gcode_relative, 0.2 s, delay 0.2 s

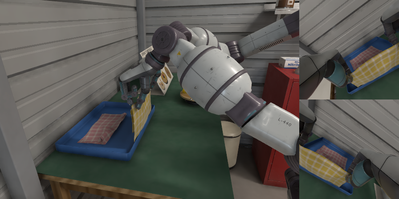R 814 11 1000, 5 0 -100, 100 0 5, 0, tips 22 47 152, 25 68 153, 9 56 79. L 810 227 1000, 5 1 -100, -100 -1 -5, 0, tips 21 -47 152, 25 -68 154, 9 -56 79. Base. Camera 594 848 1290, 23 -89 -38, -97 -24 -3

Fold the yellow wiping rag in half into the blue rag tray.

G4 P0
